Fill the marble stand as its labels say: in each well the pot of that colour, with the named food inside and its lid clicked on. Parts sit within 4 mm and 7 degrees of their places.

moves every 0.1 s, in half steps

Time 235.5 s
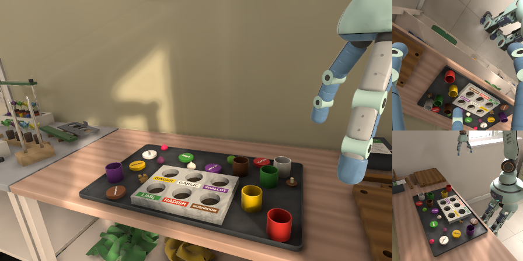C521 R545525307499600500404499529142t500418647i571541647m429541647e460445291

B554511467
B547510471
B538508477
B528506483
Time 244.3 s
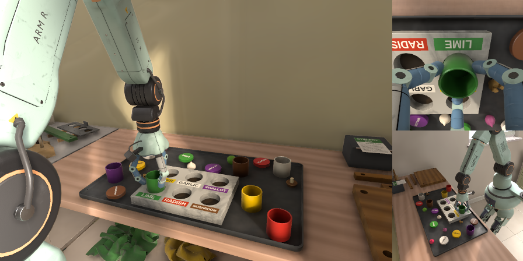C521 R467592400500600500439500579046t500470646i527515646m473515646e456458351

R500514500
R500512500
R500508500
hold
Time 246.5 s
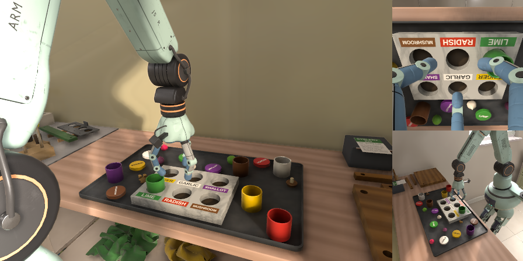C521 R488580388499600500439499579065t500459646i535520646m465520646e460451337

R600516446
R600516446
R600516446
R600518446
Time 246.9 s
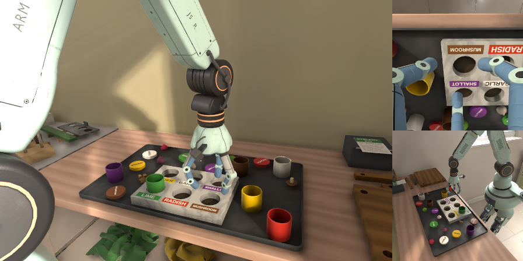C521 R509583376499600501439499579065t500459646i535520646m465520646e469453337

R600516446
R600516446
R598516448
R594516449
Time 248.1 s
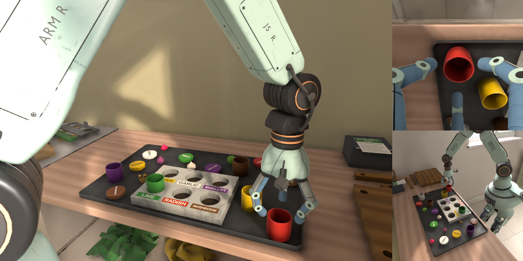C521 R542588358500600500439500579065t500459646i535520646m465520646e488461334

R499532502
R499536502
R500532500
R500522500
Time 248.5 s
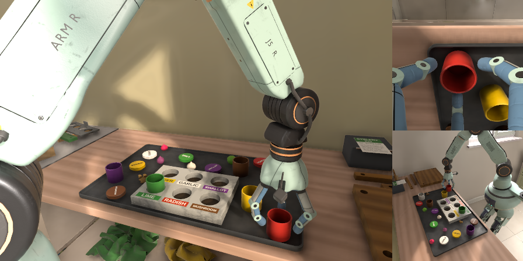C521 R542595358500600500439500579065t500459646i535520646m465520646e492464336

R500514500
hold
hold
hold
Rt500505500i496498500m504498500
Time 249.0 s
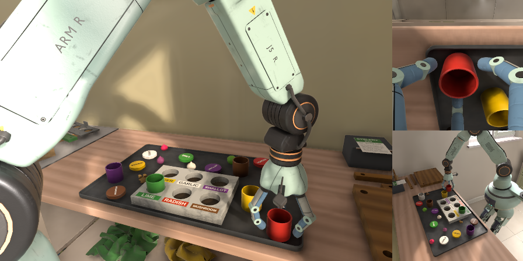C521 R542597358500600500439500579065t500459646i535520646m465520646e493465337

hold
Rt500505500i496498500m504498500
Rt500505500i496498500m504498500
Rt500505500i496498500m504498500
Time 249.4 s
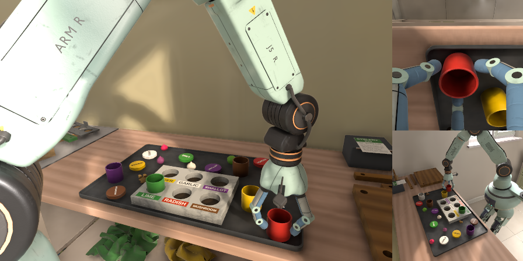C521 R542597358500600500439500579053t500466646i530517646m470517646e493465337

Rt500505500i496498500m504498500
Rt500505500i496498500m504498500
Rt500502500i499499500m504498500
Rt500502499i497498499m503498499
Rt500505498i492495497m507495497
Rt500509497i488493496m511493496
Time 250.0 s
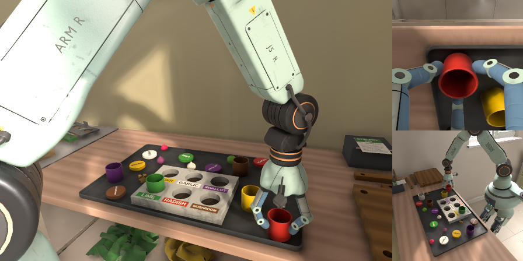C521 R542597358500600500439500579046t500470646i528516646m473516646e493465337

hold
R497494500
R497482500
R485470508
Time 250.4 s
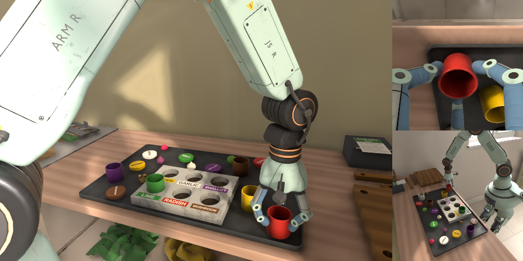C521 R541594358500600500439500579045t500470646i527515646m473515646e491464336

R462462523
R439462537
R423472547
R417484550
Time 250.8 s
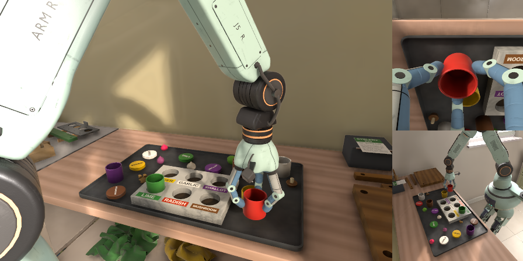C521 R527587367500600500439500579045t500470646i527515646m473515646e481458337

R414492550
R413494552
R412496553
R412496553
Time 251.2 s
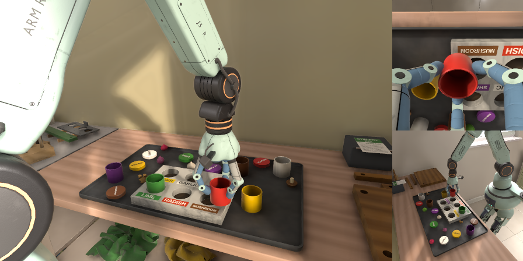C521 R509586378501600500439501579045t500470646i527515646m473515646e472455339

R411496550
R414498550
R417502550
R432506542
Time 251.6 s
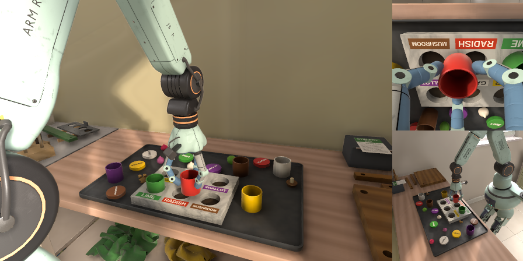C521 R491586389501600500439501579045t500470646i527515646m473515646e464454342

R454508529
R474508515
R490504505
hold
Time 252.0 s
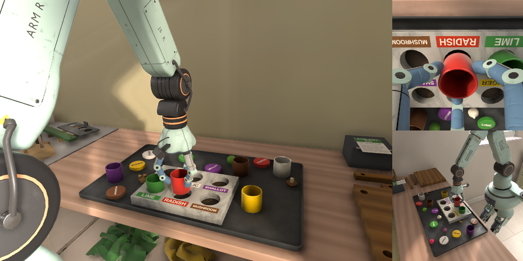C521 R486587392500600500439500579045t500470646i527515646m473515646e462455344

hold
R502510501
R502518501500498500500
R501518498
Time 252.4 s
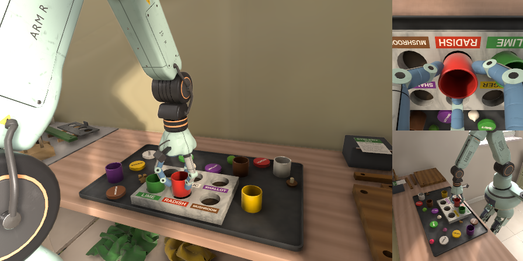C521 R486590392500600500438500579045t500470646i527515646m473515646e463456346

R501516498
R500516500
R500518500
R500516500
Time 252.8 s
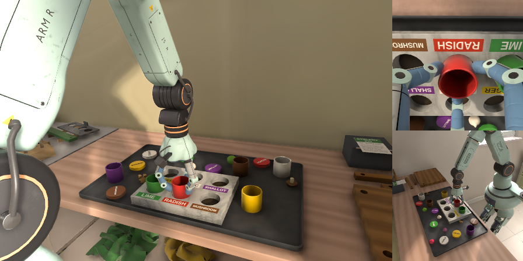C521 R486593392500600500438500579045t500470646i527515646m473515646e464458348

R500512500
R500506500
hold
R500500500
hold
Rt500507498i493495498m508496498
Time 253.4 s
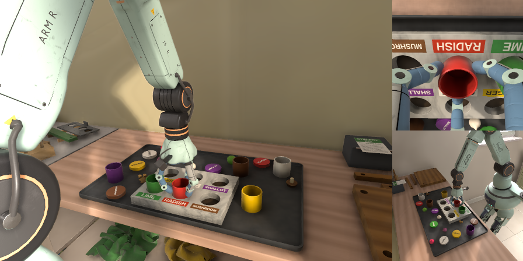C521 R486595392500600500438500579045t500470646i527515646m473515646e465459349

Rt500502499i497498499m503499499
Rt500499500i501501500m499500500
Rt500497500i502502500m497501500
Rt500495500i504502500m496502500
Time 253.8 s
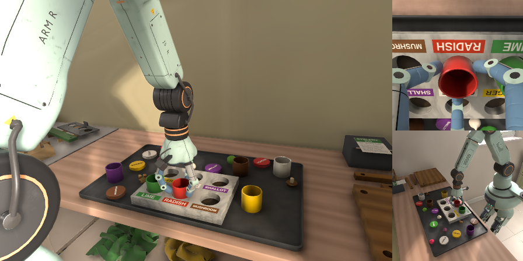C521 R486595392500600500438500579050t500467646i529517646m471516647e465459349

Rt500490500i508504500m492505500
Rt500492500i506503500m494504500
Rt500496500
R500498500t500499500i501501500
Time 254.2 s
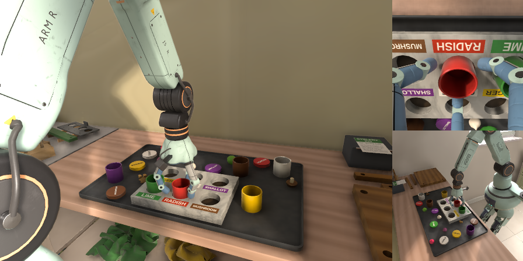C521 R486595392500600500438500579065t500459646i535520647m465520647e465459349

R500480500
R503458503
R521438516
R542430531
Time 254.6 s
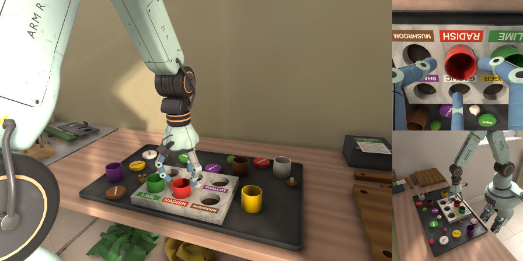C521 R489584394500600500438500579065t500459646i535520647m465520647e463455345

R566450546
R581480557
R587502565
R588510566
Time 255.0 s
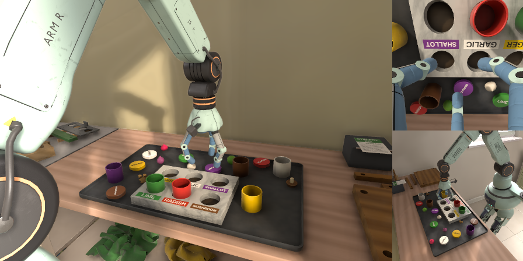C521 R506581407500600500438500579066t500459646i535520647m464521647e469460349

R585516563
R585518563
R587522562
R579522558
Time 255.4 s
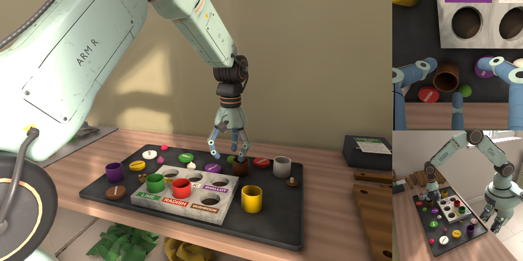C521 R525585420499600499438500579066t500459646i535520647m464521647e480473360

R558522543
R536520526
R516512512
R505504504
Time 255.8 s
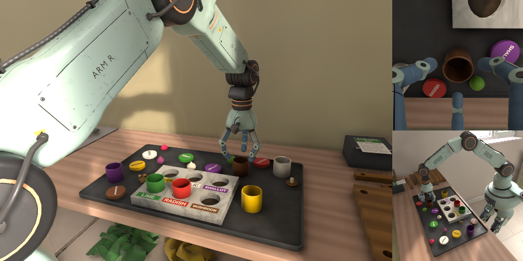C521 R532588425500600500438500579066t500459646i535520647m464521647e486482365

hold
hold
R500518500
R500534500
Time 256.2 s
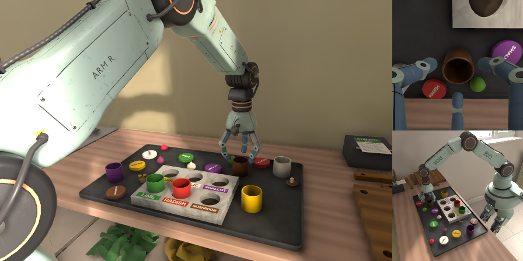C521 R532591425500600500438500579066t500459646i535520647m464521647e486483365

R500538500
R502532501
R500524500
R500514500
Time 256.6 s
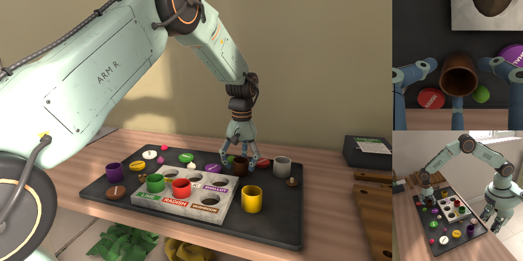C521 R532597425500600500438500579066t500459646i535520647m464521647e488486367

R500506500
hold
hold
Rt500505500i496498500m504498500
hold
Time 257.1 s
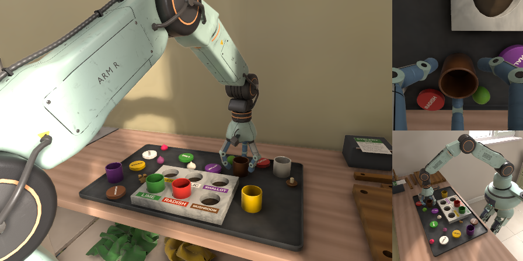C521 R532597425500600500438500579062t500462646i534519647m466520647e488486367

Rt500505500i496498500m504498500
Rt500505500i496498500m504497500
Rt500505500i496498500m504497500
Rt500505500i496498500m504497500
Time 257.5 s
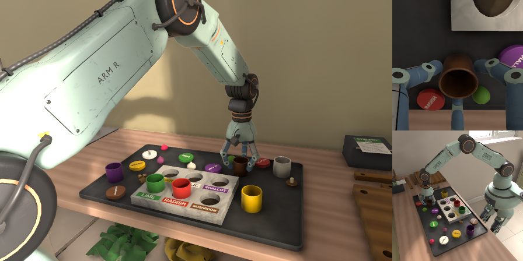C521 R532597425500600500438500579051t500468647i529517647m471517647e488486367

Rt500505500i496497500m504498500
Rt500501500i498499500m502499500
Rt500504499i494496498m506497498
Rt500507497i490494496m510494496
R500492500t500509497i488493496m512493496
R498478499500502500500i489494496
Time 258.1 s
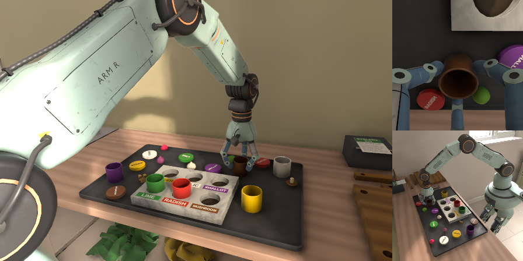C521 R532597425500600500438500579047t500469646i528516646m472516646e488486367

R487464484
R473454458
R458456435
R446470416
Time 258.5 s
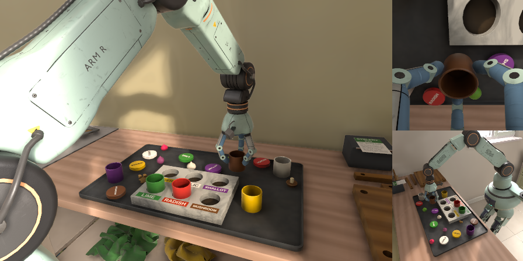C521 R527588417500600500439500579047t500469646i528516646m472516646e483475360

R440490411
R440500408
R438504407
R440506408
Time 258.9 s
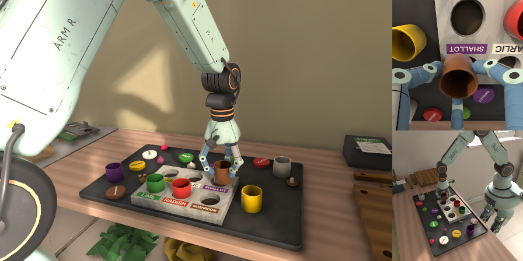C521 R514587397500600501439500579047t500469646i528516646m472516646e475462349

R448506423
R463504444
R479502469
R492500488
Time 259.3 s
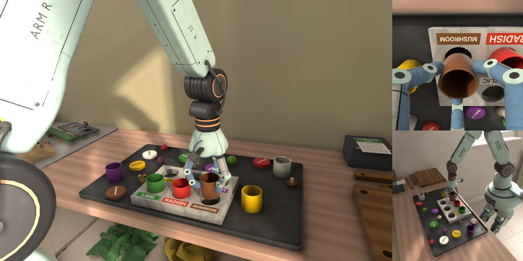C521 R505587385500600501439500579047t500469646i528516646m472516646e470456343

hold
hold
hold
R502508501
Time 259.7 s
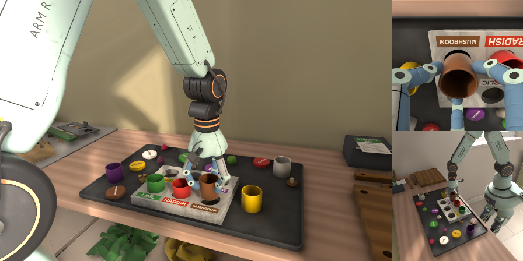C521 R505587384500600500439500579047t500469646i528516646m472516646e470456342

R502516501
R502520501
R500518500
R500516500
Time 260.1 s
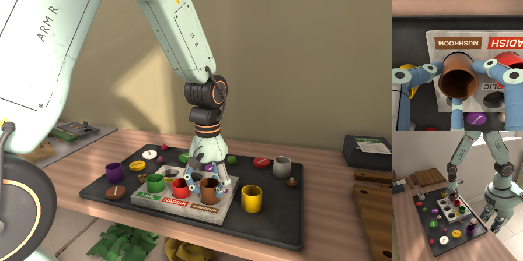C521 R505591384500600500439500579047t500469646i528516646m472516646e472458345

R500516500
R500516500
R500512500
R500506500
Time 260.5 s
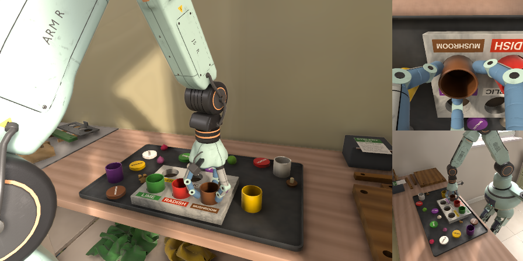C521 R505594384500600500439500579047t500469646i528516646m472516646e473460346

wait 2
Rt500506498i492496497m508496497
Rt500502499i497499499m503499499
Rt500499500i501500500m499500500
Rt500497500i503501500m497501500
Rt500495500i504502500m496502500
Rt500491500i507504500m493505500
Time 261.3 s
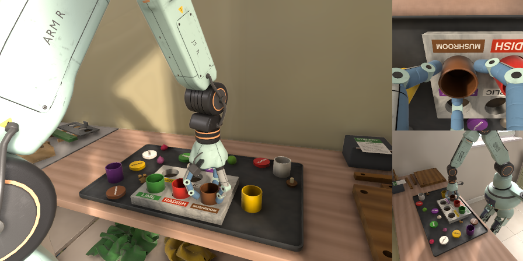C521 R505595384500600500439500579053t500466646i531517646m469517646e473460347

Ri505503500m495504500
Rt500496500m497502500
R500498500
R500482500
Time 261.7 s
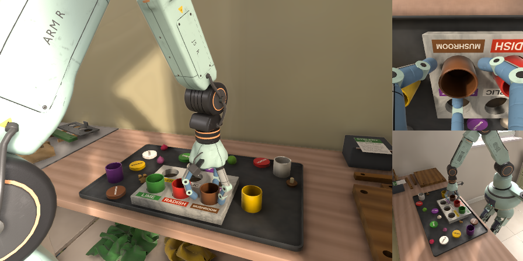C521 R505595384500600500439500579065t500459646i535520646m465520646e473460346

R503462500
R513442498
R530434496
R559458496
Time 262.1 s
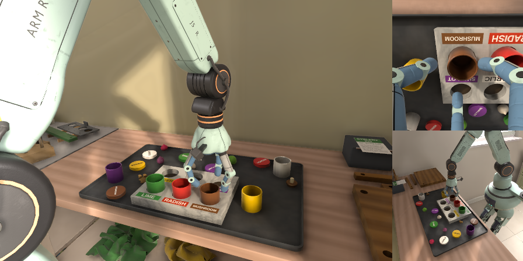C521 R508583384500600500439500579065t500459646i536520646m465520646e470455340

R582492497
R590522496
R586532495
R565528495
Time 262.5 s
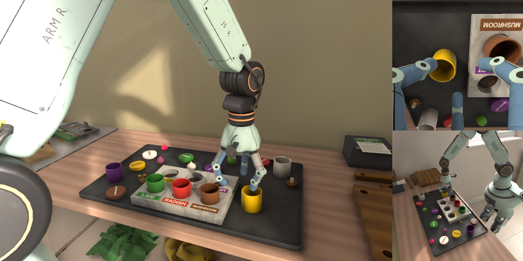C521 R526586383499600500439500579065t500459646i536520646m465520646e480461343

R542518497
R520508499
hold
hold
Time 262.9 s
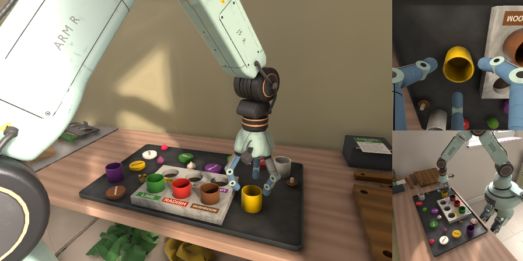C521 R532588382500600500439500579065t500459646i536520646m465520646e484463344

hold
R499518502
R497534500
R499536502
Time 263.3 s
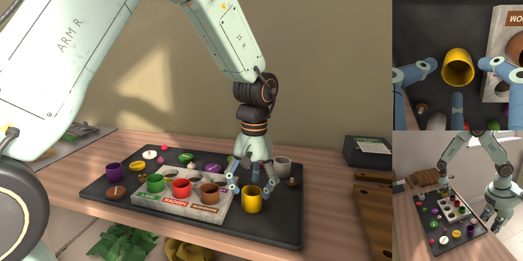C521 R532592382500600500439500579065t500459646i536520646m465520646e485465345

R500530500
R500522500
R500514500
R500508500
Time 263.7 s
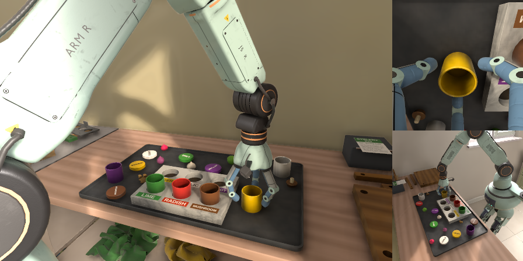C521 R532597383500600500439500579065t500459646i536520646m465520646e487467347

hold
hold
hold
Rt500505500i496498500m504498500
hold
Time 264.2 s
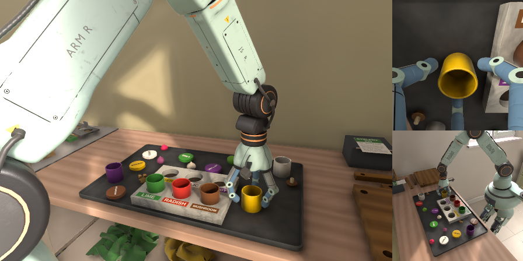C521 R532597383500600500439500579061t500462646i534519646m466519646e487468347

Rt500505500i496498500m504498500
Rt500505500i496498500m504498500
Rt500505500i496498500m504498500
Rt500504500i496498500m504498500
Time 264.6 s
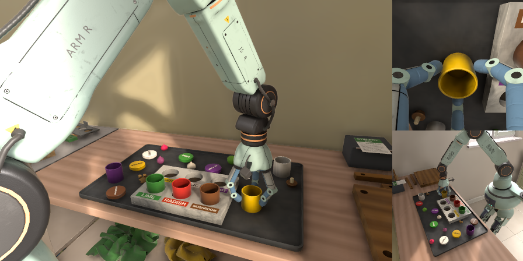C521 R532597383500600500439500579050t500468646i529517646m471517646e487468347

Rt500504500i496498500m504498500
Rt500505500i496498500m504498500
Rt500502499i497498499m503498499
Rt500505498i492496497m507495497
Rt500508497i489493496m511493496
hold
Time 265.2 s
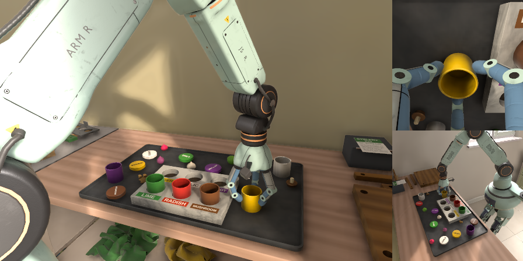C521 R532597383500600500439500579046t500470646i528516646m473516646e487468347

R500492500i490494497
R499476502
R489454506500498500500i490495497
R474430515
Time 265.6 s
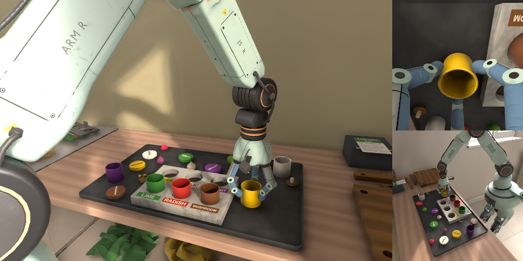C521 R531592383500600500438500579046t500470646i528515646m473515646e484465346

R453426530
R429442545
R415466556
R408486560
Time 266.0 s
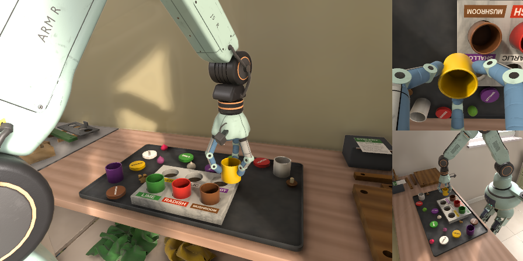C521 R517579392500600500438500579046t500470646i527516646m473515646e473458344

R402496564
R402502564
R404504562
R405506564
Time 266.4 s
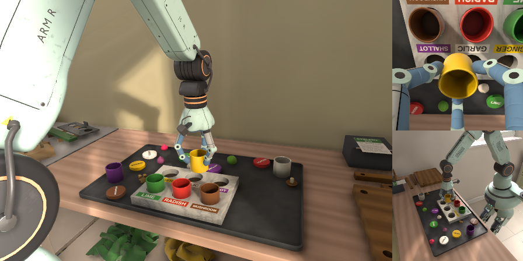C521 R496579406501600499438501579046t500470646i527516646m473515646e465458348

R407514562
R408524560
R427530548
R455534530
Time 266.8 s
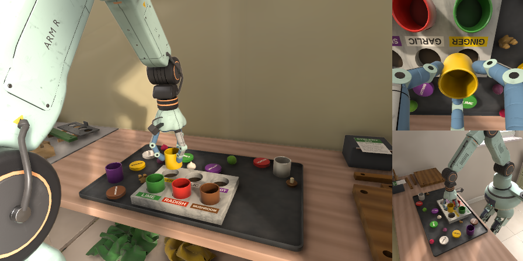C521 R478584418501600499438501579046t500470646i527516646m473515646e460462356

R481528513
R495514503
hold
R500500500
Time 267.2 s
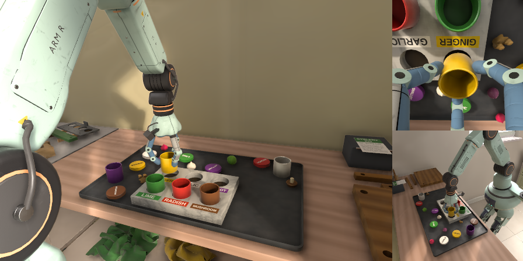C521 R475588420500600500438500579046t500470646i527516646m473515646e459464359

hold
R502504501
R503512500
R503518500
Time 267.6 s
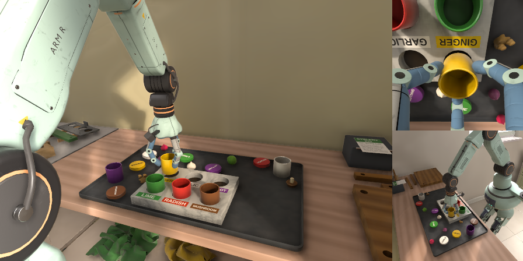C521 R475589420500600500438500579046t500470646i527516646m473515646e460465360

R500518500
R500518500
R500518500
R500516500
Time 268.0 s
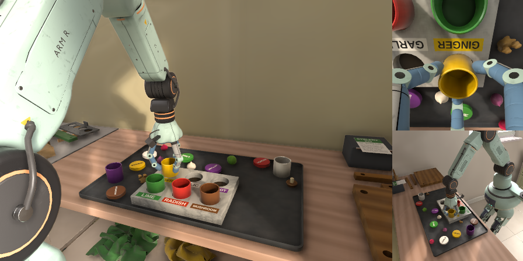C521 R475593420500600500438500579046t500470646i527516646m473515646e460467362

R500514500
R500510500
hold
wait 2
Rt500504499i495497499m505497499
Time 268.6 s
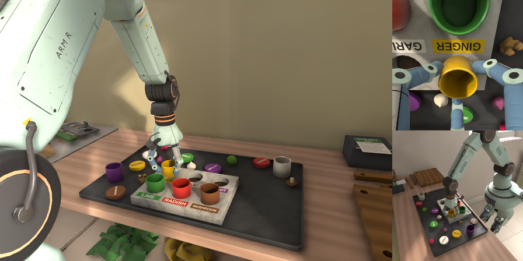C521 R475595420500600500438500579046t500470646i527516646m473515646e460468363

Rt500501500i499500500m501500500
Rt500498500i502501500m498501500
Rt500496500i503502500m496502500
Rt500490500i508504500m492504500
